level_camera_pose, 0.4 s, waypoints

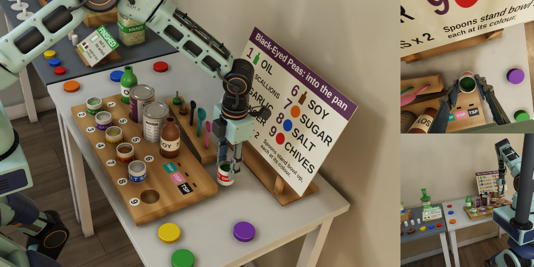R 119 877 887, 0 100 0, 50 0 -87, 45. Base. Camera 951, 3 65 76, 100 -5 0
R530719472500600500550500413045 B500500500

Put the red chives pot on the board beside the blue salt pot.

R514711465500600500550500413041
